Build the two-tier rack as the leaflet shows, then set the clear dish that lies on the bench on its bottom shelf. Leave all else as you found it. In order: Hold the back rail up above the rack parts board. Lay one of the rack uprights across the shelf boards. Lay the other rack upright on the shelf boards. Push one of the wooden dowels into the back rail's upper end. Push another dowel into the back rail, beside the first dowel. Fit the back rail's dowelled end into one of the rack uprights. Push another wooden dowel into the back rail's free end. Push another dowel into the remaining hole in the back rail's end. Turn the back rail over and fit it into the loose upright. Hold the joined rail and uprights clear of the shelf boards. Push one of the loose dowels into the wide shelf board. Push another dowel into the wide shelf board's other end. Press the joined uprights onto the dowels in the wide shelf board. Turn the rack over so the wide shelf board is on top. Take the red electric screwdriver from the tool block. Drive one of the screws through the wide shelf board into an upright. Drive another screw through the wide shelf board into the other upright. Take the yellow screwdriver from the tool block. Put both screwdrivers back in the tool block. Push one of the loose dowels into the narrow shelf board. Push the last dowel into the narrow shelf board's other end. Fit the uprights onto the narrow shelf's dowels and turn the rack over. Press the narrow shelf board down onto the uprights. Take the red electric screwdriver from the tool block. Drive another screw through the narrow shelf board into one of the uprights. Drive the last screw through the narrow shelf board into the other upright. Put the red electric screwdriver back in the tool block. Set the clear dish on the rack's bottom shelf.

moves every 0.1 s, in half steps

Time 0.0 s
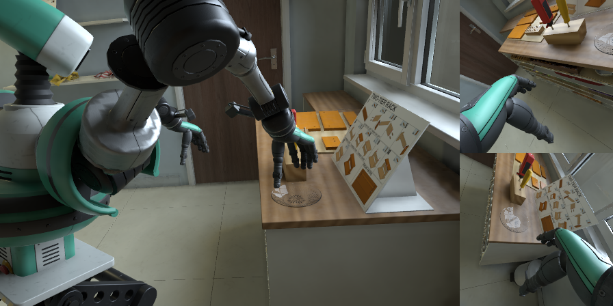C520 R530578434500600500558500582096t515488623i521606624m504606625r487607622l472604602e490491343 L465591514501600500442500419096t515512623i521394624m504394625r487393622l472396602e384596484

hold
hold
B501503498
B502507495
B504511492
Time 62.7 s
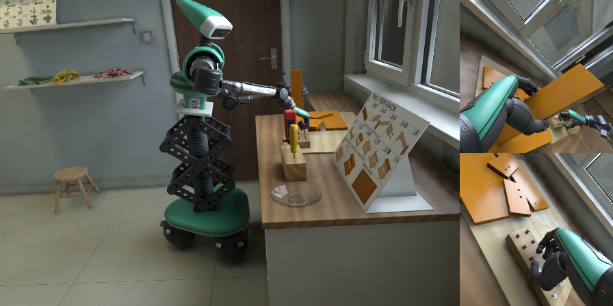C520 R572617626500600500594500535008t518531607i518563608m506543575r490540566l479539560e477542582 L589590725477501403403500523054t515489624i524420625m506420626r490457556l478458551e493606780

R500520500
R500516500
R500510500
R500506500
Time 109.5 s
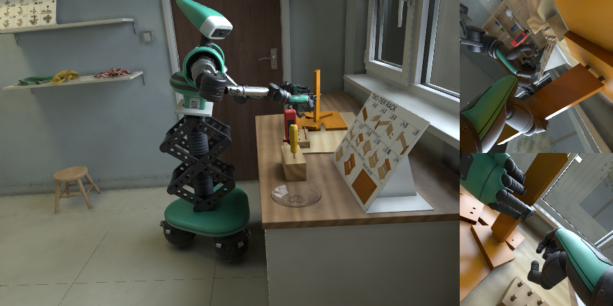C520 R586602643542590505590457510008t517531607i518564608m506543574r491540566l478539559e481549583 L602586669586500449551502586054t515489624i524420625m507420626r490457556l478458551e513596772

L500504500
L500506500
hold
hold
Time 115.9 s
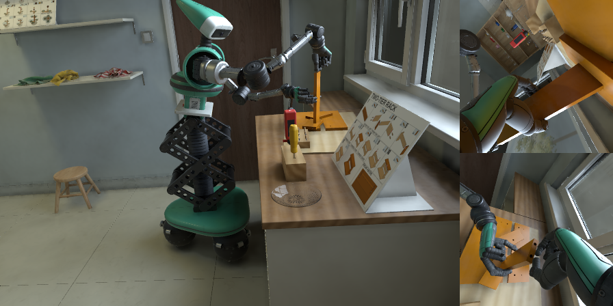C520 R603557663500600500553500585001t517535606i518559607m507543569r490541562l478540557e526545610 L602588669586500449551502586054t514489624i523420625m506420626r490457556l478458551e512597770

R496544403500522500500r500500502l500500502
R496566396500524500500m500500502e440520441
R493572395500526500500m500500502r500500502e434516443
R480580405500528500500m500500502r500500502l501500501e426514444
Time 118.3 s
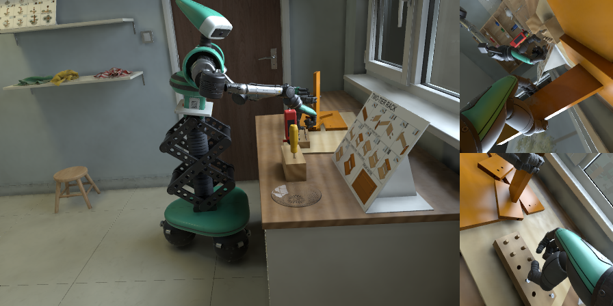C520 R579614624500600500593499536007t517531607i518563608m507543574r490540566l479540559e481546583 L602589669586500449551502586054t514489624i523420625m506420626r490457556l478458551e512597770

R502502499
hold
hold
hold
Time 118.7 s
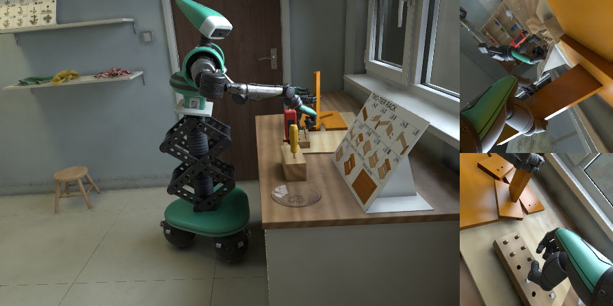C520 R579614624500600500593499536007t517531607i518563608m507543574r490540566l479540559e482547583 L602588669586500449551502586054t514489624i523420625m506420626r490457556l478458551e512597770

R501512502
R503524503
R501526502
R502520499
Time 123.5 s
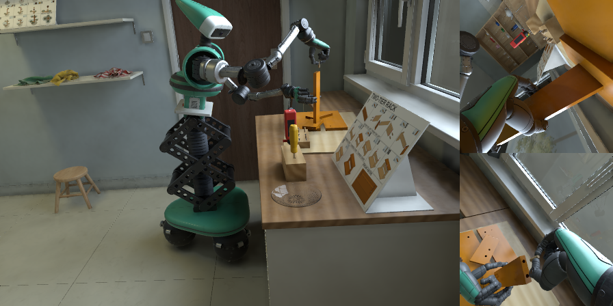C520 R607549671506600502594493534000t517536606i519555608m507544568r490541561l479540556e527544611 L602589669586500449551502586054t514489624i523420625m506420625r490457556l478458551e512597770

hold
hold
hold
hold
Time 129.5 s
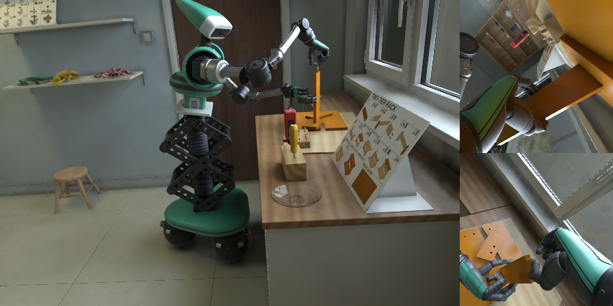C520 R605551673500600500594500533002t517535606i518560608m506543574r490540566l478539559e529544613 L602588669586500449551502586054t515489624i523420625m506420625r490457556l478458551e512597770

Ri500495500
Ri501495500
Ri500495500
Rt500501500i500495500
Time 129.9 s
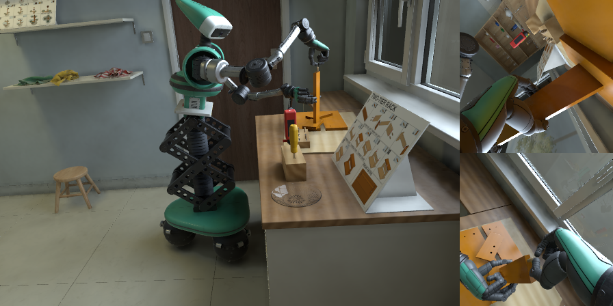C520 R605551673500600500594500533000t517537606i519554608m506543574r490540566l478539559e529544613 L602589669586500449551502586054t515489624i523420625m506420625r490457556l478458551e512597770

Rt500502500i500496500
Rt500504500
R503506500
R503516500t500504500
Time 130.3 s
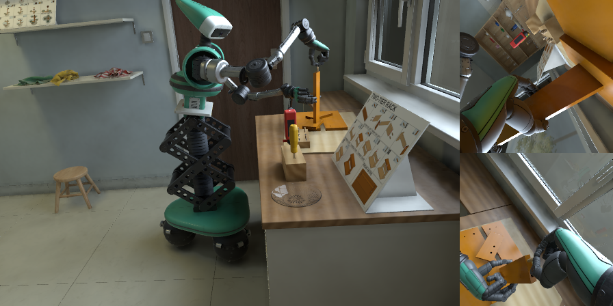C520 R606552673500600500594500533000t517540607i519552608m506543574r490540566l478539559e529544613 L602589669586500449551502586054t515489624i523420625m506420625r490457556l478458551e512597770

R501522502t501502498i501496498m500500499r500501499l500500499
R500524500m500500497r500500497l500500498
R502532499t502511493i502488492r500500497l501500497
R503538497t504521487i504481486m500500497r500500497
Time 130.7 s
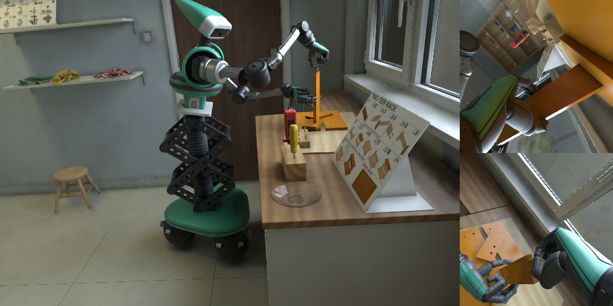C520 R605554673501600500594499533000t517540604i520550606m506543571r490540563l479539557e528545612 L602588669586500449551502586054t515489624i523420625m506420625r490457556l478458551e512597770

R503542497t504522485i504480485m500500497r500500497l501501498e492510491
R504546499m500500497r500500497l500500498
R504550499t505523485m500500497r500500497l500500498 Lt505469494i499515498
R503554497i505479485m500500497r500501497l500501498
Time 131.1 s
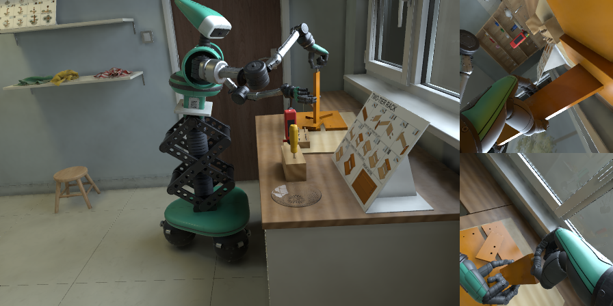C520 R605556674502600501594498533000t517541604i520551605m506543567r490540560l479540554e528546611 L601588669586500449551501586054t515489624i523420625m506420625r490457556l478458551e512597770

R505556496m500500497l500501498
R505560496t505524484i505478484m500501498r500501498l500501498
R505558496m500501498r500501498
Rt505525484l500501499
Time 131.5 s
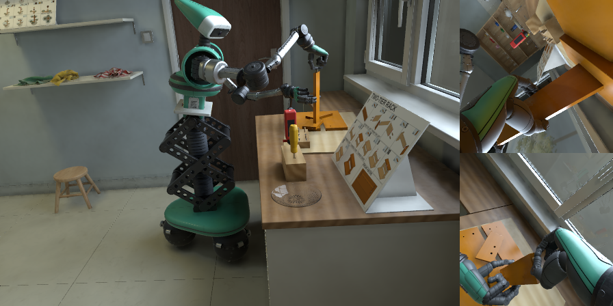C520 R605557674503600501594497533000t517541603i520551605m506544564r490541557l478541552e527546611 L601588669586500449551502586054t515489624i523420625m506420625r490457556l478458551e512597770

R506556498i505477483m500501499r500501499
Rt501498503i499500503m500499510r500499509l501498508
Rt501500503m500499511
Rt501500503
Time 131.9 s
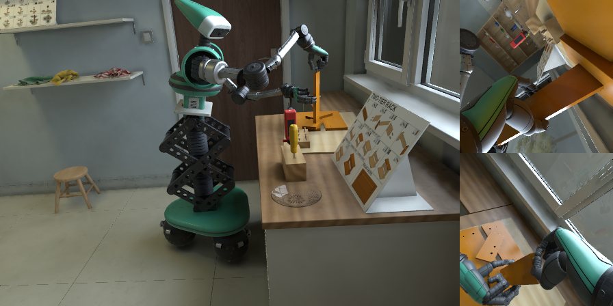C520 R605557674503600501594497533000t517540602i520551604m507543573r490540565l479539559e527547611 L601588669586500449551502586054t515489624i523420625m506420625r490457556l478458551e512597770

hold
hold
hold
R505524496t501490505i498512504
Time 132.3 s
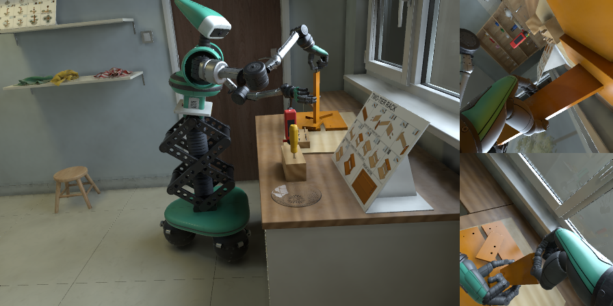C520 R605557674502600501594498533000t517540602i520551604m506543574r490541566l479539560e527547611 L601588669586500449551502586054t515489624i523420625m506420625r490457556l478458551e512597770

R505498493t501488505
R503486472t501486506
R499486447t501490504
R495510417t500499500
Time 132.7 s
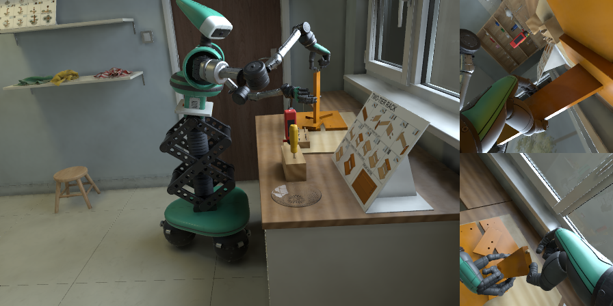C520 R605555666500600500594500533012t518526608i518563608m506543574r490541566l479539560e526545609 L602589669586500449551502586054t514489624i523420625m506420625r490457556l478458551e512597770

R495540398t500504498
R496556390e438516439
R493560390500498500500e435510442
R483566396
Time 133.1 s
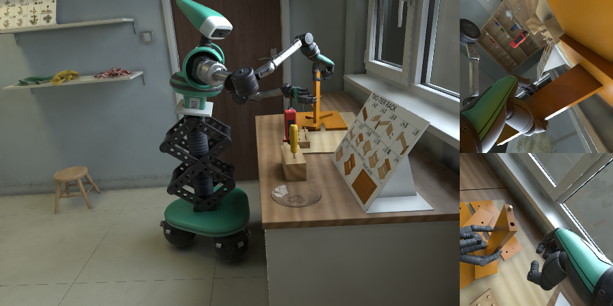C520 R603567643500600500594500534008t518531606i518563608m506543574r490541566l479539560e514549597 L602589669586500449551502586054t514489624i523420625m506420625r490457556l478458551e512597771

R475570402
R469576407
R464578411
R462578415500498500500
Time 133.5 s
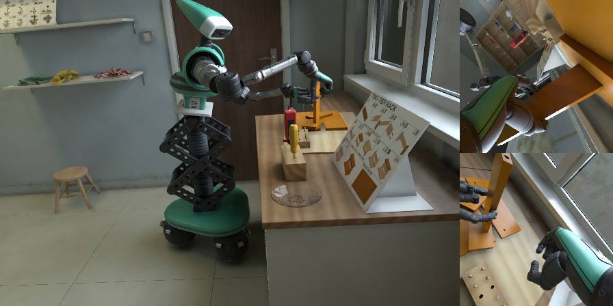C520 R596582624500600500594500534008t518531606i518563608m506543574r490541566l479539560e497550588 L602589669586500449551502586054t515489624i523420625m506420625r490457556l478458551e512597771

R460576422
R454574440
R447572460
R446568474498498501500
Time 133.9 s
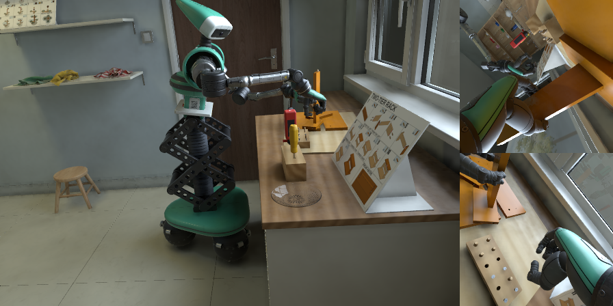C520 R585598612501600500594500535008t518531606i518563608m506543574r490541566l479539560e483545583 L602589669586500449551502586054t515489624i523420625m506420625r490457556l478458551e512597771

R451562480
R460558486
R473556489
R487552493
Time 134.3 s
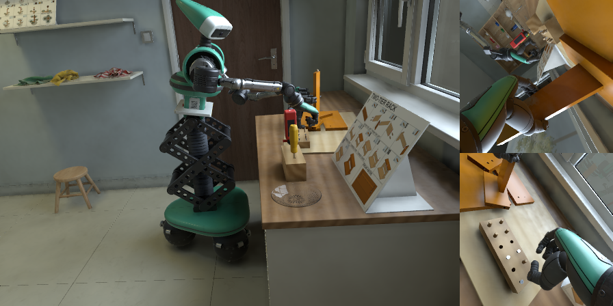C520 R577610609500600499593500536008t518531606i518563608m506543574r490541566l479539560e476541581 L602589669586500449551502586054t515489624i523420625m506420625r490457556l478458551e512597771

R496546498
R500528500
hold
hold
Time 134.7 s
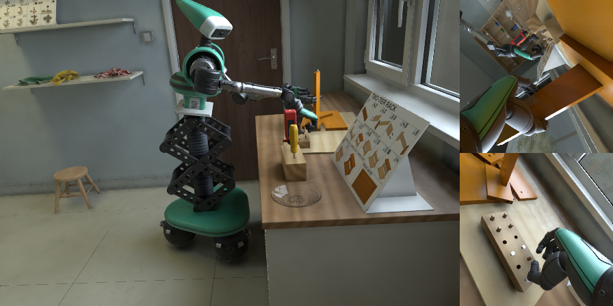C520 R577615609500600499593500536008t518531606i518563608m506543574r490541566l479539560e477542582 L602589669586500449551502586054t515489624i523420625m506420625r490457556l478458551e512597771

hold
hold
hold
R503512503
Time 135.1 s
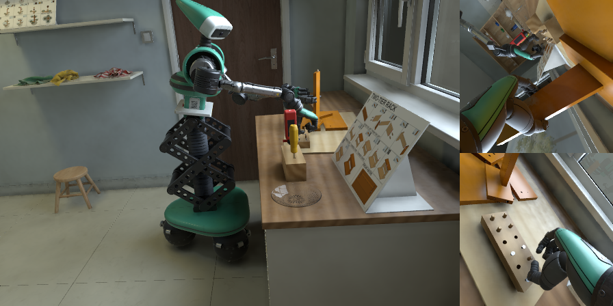C520 R577615609500600499593500536008t518531606i518563608m506543574r490541566l479539560e477542582 L602589669586500449551502586054t515489624i523420625m506420625r490457556l478458551e512597771

R504522505
R503526503
R501520502
R500516500
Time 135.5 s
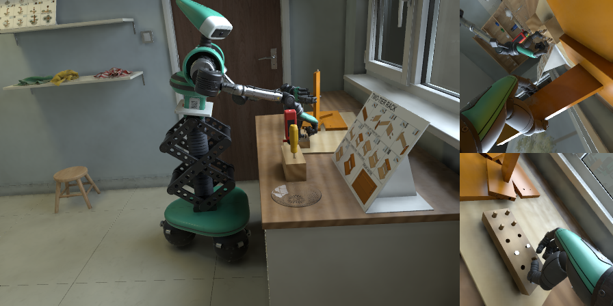C520 R577619610500600500593500536008t518531606i518563608m506543574r490541566l479539560e478544582 L602589669586500449551502586054t514489624i523420625m506420625r490457556l478458551e512597770

R502510499
hold
hold
R500502500
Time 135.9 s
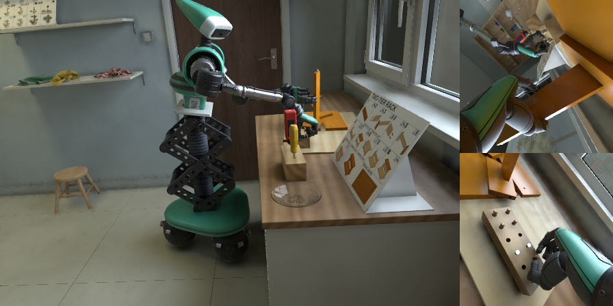C520 R578620610500600499593500536007t518531606i518563608m506543574r490541566l479539560e478544582 L602589669586500449551502586054t514489624i523420625m506420625r490457556l478458551e512597770

Rt499503500i500495500
hold
Rt500503500i501495500
Rt500503500i501495500
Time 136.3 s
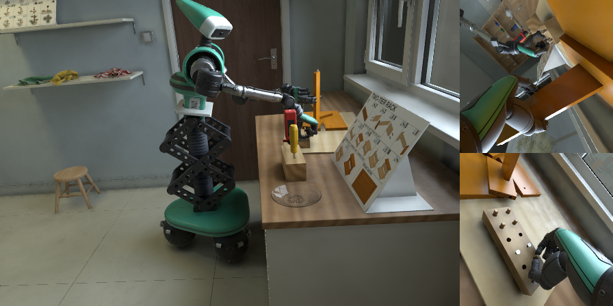C520 R577620610500600499593500536002t518534606i519558608m506543574r490541566l479539560e478544582 L602589669586500449551502586054t514489624i523420625m506420625r490457556l478458551e512597770

Ri501495500
Rt500502500i500495500
Rt500499499i500499499m500500499
Rt500500499i500499498m500500497r500500498l500500498
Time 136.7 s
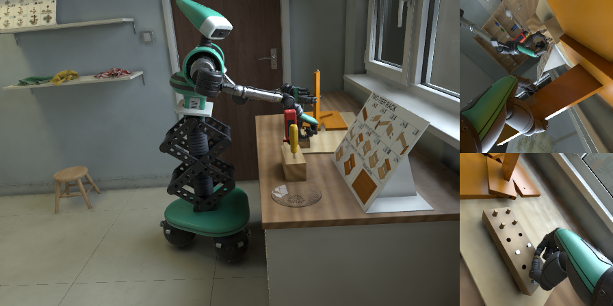C520 R577620610500600499593500536000t517534606i519555608m507543574r490541566l479539560e478544582 L602589669586500449551502586054t514489624i523420625m506420625r490457556l478458551e512597770

Rt501503498i501497498r500500497
R502498499t500503499m500500497l500500497
Rm500500497r500500497
R500496500m500500497l500501498
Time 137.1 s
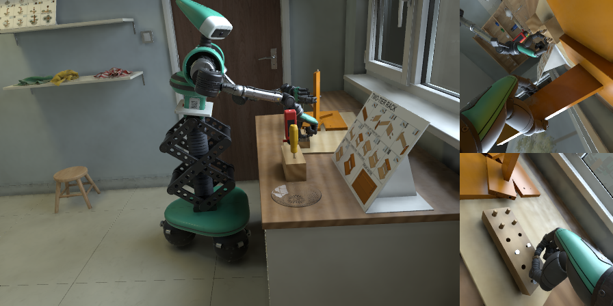C520 R577620610500600499593500536000t517535606i519554608m507544570r490540562l479539556e478544582 L602589669586500449551502586054t514489624i523420625m506420625r490457556l478458551e512597770

R501492502i500498499r500501498
R501486502
R502480499 Lt505469494i500515498m499514497
R502472499
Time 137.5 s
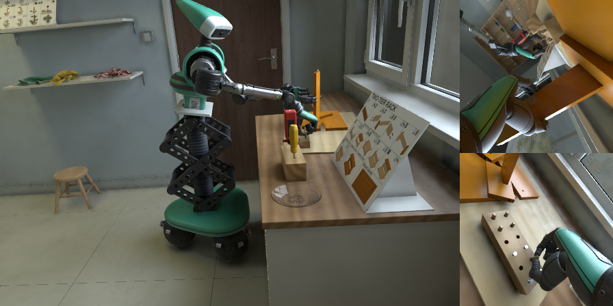C520 R577616610500600499593500536000t517535606i519554608m507544568r490541561l479540555e478543582 L602589669586500449551502586054t514489624i523420625m505420625r490457556l478458551e512597770

R500460503
R498446510
R489436524
R479430545502502499500
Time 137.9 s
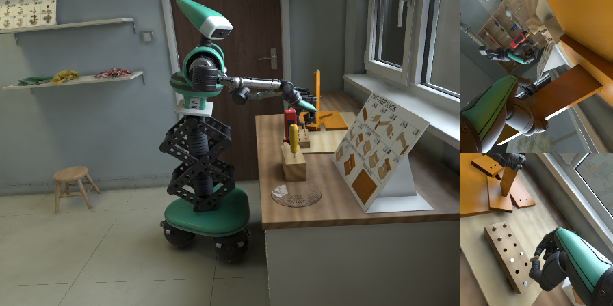C520 R576604614501600499593500535000t517535606i519554608m507544568r490541561l479540555e475539581 L602589669586500449551502586054t514489624i523420625m505420625r490457556l478458551e512597770

R476426560
R474426570502502499500
R484424572
R499422572502502499500
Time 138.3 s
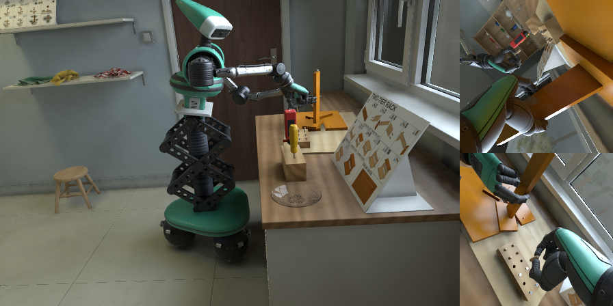C520 R572588628502600500594498534000t517535606i519554608m507544568r490541561l479540555e472535581 L602589669586500449551502586054t514489624i523420625m505420625r490457556l478458551e512597770

R515422573
R525424570503502497500
R532424569e581544517
R534422568502502499500
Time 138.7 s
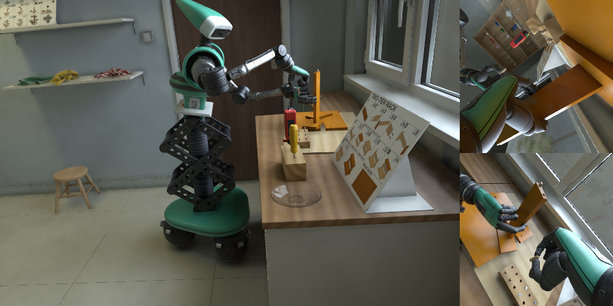C520 R577571643504600501594496532000t517535606i519554608m507544568r490541561l479540555e485544583 L602589669586500449551502586054t514489624i523420625m505420625r490457556l478458551e512597770

R541424567
R552434561502502499500
R559438555
R560444546500502497500
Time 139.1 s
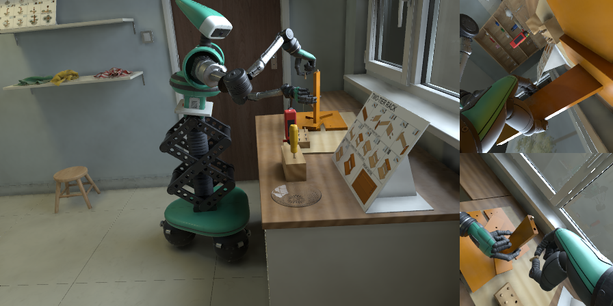C520 R588557655505600502595495531000t517535606i519554608m507544568r490541561l479540555e506549592 L602589669586500449551502586054t514489624i523420625m505420625r490457556l478458551e512597770

R558452540
R553458534
R548464531500502497500
R542470530
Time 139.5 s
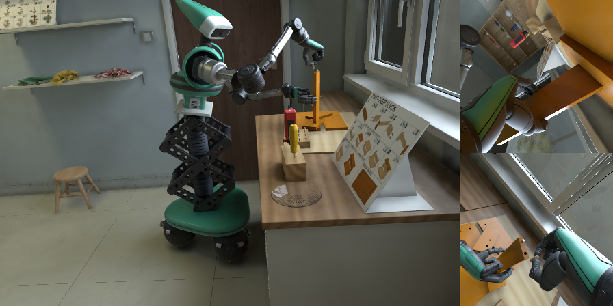C520 R599548663506600502595494530000t517535606i519554608m507544568r490541561l479540555e520547603 L602589669586500449551502586054t514489624i523420625m505420625r490457556l478458551e512597770

R533488522
R519512511
R507522502
R503514500502500499500
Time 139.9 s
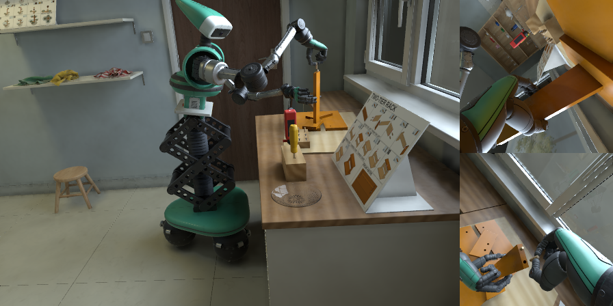C520 R602550665506600502595494530000t517535606i519554608m507544568r490541561l479540555e524547607 L602589669586500449551502586054t514489624i523420625m505420625r490457556l478458551e512597770

hold
R500500500
hold
Rt501502499
